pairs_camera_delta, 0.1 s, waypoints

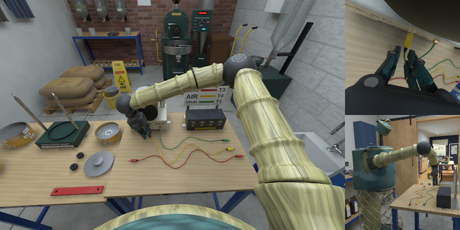R -148 108 749, 28 67 68, 96 -25 -15, 20. Base. Camera 635, 0 -75 -66

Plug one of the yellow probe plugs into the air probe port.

position x=+0 y=-1 z=+0 rotation rx=-0.1 ry=+0.0 rz=+0.0 grip=-20 | base forward=-1 left=+0 turn_left=-0.1
